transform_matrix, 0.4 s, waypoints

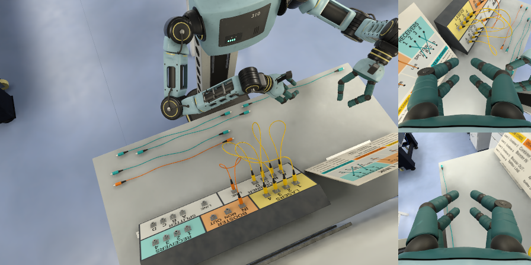R 371 93 174, 13 80 -58, 97 -23 -10, 19, tips 19 -17 131, 19 18 131, -19 18 131, -19 -18 131. L 525 170 299, 35 -62 -70, -87 -50 0, 20, tips 19 18 131, 19 -18 131, -19 -18 131, -19 18 131. Base. Camera 768 -411 1075, -37 12 -92, 37 93 -3
right matrix: 0.216 0.968 0.129 0.371 0.550 -0.230 0.803 0.093 0.807 -0.103 -0.582 0.174; gripper: 0.019; thumb: 0.019 -0.017 0.131; index: 0.019 0.018 0.131; middle: -0.019 0.018 0.131; ring: -0.019 -0.018 0.131
left matrix: 0.353 -0.867 0.353 0.525 -0.610 -0.499 -0.616 0.170 0.710 0.002 -0.705 0.299; gripper: 0.020; thumb: 0.019 0.018 0.131; index: 0.019 -0.018 0.131; middle: -0.019 -0.018 0.131; ring: -0.019 0.018 0.131
base: 0.000 0.000 0.000

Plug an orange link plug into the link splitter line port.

right matrix: 0.012 1.000 0.003 0.354 0.335 -0.007 0.942 0.125 0.942 -0.011 -0.335 0.084; middle: -0.019 0.017 0.131; ring: -0.019 -0.017 0.131
left matrix: 0.353 -0.867 0.353 0.525 -0.609 -0.499 -0.616 0.170 0.710 0.003 -0.704 0.299; gripper: 0.019
